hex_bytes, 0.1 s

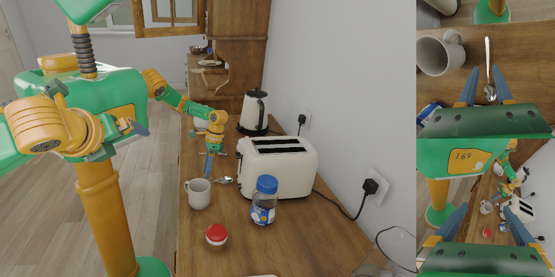R -171 256 435, 11 57 81, 88 -43 18, 80. L -4 581 749, -19 97 -17, -15 14 98, 30. Camera 1419, 0 49 87, 100 -1 0

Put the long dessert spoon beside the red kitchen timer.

8008008008008008000007F280D836800800800B41
